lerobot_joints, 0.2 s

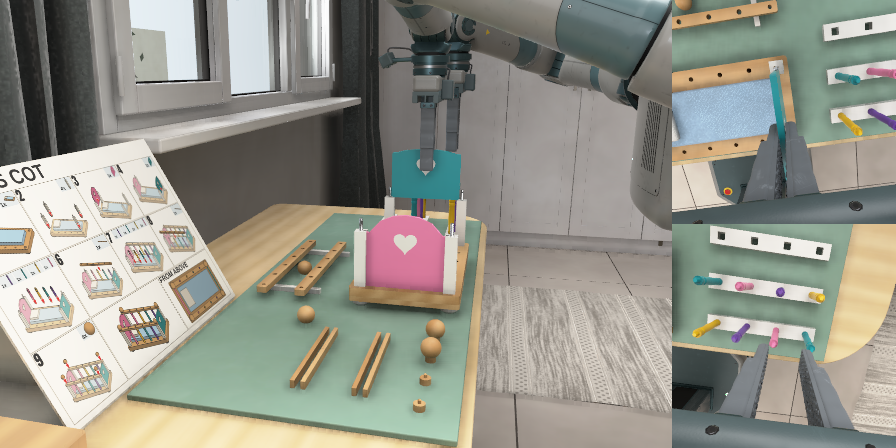R joints 103 78 -87 123 -78 102 -133, 440 -434 206, 0 0 -100, 0 -100 0, 35. L joints 113 -8 -100 90 113 -78 94, 470 -189 197, 0 0 -100, 0 -100 0, 5. Torso joints 581. Base. Camera 343 985 374, 25 -94 -24, -97 -25 0
{"right_j1.pos": 103.3, "right_j2.pos": 77.5, "right_j3.pos": -86.7, "right_j4.pos": 123.4, "right_j5.pos": -78.4, "right_j6.pos": 102.0, "right_j7.pos": -132.6, "right_grip.pos": 28, "left_j1.pos": 112.6, "left_j2.pos": -8.2, "left_j3.pos": -99.7, "left_j4.pos": 90.3, "left_j5.pos": 112.6, "left_j6.pos": -77.7, "left_j7.pos": 94.4, "left_grip.pos": 4, "t1.pos": 580.8, "forward.pos": 0.0, "left.pos": 0.0, "turn_left.pos": 0.0}

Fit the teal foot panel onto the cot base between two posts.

{"right_j1.pos": 103.3, "right_j2.pos": 77.5, "right_j3.pos": -86.7, "right_j4.pos": 123.4, "right_j5.pos": -78.4, "right_j6.pos": 102.0, "right_j7.pos": -132.6, "right_grip.pos": 28, "left_j1.pos": 112.5, "left_j2.pos": -8.3, "left_j3.pos": -100.7, "left_j4.pos": 90.8, "left_j5.pos": 112.4, "left_j6.pos": -76.5, "left_j7.pos": 94.5, "left_grip.pos": 0, "t1.pos": 580.7, "forward.pos": 0.0, "left.pos": 0.1, "turn_left.pos": 0.0}
